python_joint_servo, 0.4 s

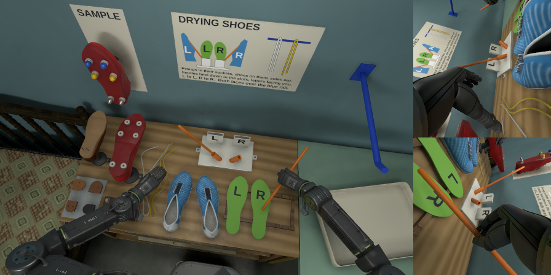R joints 57 69 -71 109 74 -31 -45, 549 -256 911, 55 -13 -82, 29 96 5, 6, tips 13 28 105, 18 48 106, 4 45 106, -11 44 102, -23 42 92. L joints 22 83 -53 127 -13 -21 52, 474 273 902, 63 9 -77, -56 74 -37, 81, tips 13 10 103, 18 -89 104, 3 -89 105, -11 -90 102, -24 -88 86. Torso joints 709. Base. Camera 141 18 1953, 47 6 -88, 14 -99 1
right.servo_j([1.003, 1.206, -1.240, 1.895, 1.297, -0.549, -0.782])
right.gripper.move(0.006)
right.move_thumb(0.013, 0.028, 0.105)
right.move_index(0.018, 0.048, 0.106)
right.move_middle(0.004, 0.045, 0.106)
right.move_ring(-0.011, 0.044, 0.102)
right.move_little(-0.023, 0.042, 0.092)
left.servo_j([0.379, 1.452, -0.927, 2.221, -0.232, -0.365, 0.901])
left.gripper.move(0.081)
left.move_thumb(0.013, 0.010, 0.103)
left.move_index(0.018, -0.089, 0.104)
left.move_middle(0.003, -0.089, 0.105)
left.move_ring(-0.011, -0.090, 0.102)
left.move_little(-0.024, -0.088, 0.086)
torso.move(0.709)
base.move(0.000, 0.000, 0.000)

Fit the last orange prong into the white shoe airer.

right.servo_j([0.901, 1.022, -1.069, 1.939, 0.527, -0.613, -0.205])
right.gripper.move(0.000)
right.move_thumb(0.012, 0.041, 0.101)
right.move_index(0.017, 0.041, 0.103)
right.move_middle(0.004, 0.041, 0.104)
right.move_ring(-0.010, 0.042, 0.101)
left.servo_j([0.379, 1.452, -0.926, 2.221, -0.233, -0.364, 0.902])
